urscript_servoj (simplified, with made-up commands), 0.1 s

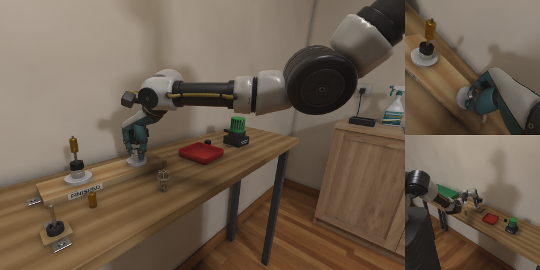R joints 29 20 56 5 -52 21, 573 -461 848, 0 0 -100, 89 -46 0, 11, tips 15 29 125, 16 64 125, 6 44 70, -10 42 62, -21 41 56. Torso joints 438. Base. Camera 358 55 1068, 5 -96 -28, -100 -6 4
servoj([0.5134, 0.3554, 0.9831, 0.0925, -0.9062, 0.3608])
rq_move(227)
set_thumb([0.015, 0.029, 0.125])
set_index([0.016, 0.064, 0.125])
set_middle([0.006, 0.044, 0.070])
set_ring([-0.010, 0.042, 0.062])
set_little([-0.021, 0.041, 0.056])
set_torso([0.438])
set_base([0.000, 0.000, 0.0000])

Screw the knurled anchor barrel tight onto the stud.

servoj([0.5134, 0.3550, 0.9856, 0.0918, -0.9098, 0.3620])
rq_move(213)
set_thumb([0.014, 0.025, 0.124])
set_index([0.015, 0.069, 0.125])
set_middle([0.006, 0.044, 0.069])
set_base([0.000, 0.000, 0.0001])
